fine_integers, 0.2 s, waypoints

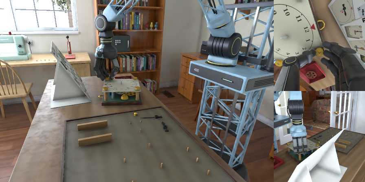R 633 -254 101, 0 0 -100, 74 -68 0, 20, tips 0 -22 176, 30 16 177, 0 22 178, -30 16 177. Base. Camera 912 663 396, -42 -83 -38, -89 45 2
63318,-25402,10081,-28756,-12647,-8,2047,0,-2205,17567,3034,1622,17715,0,2172,17779,-3034,1575,17702,0,0,0

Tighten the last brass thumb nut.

63424,-25437,10068,-30839,-5990,-25,612,0,-1475,17338,3034,1682,17723,0,1624,17611,-3034,1585,17710,11,-7,4
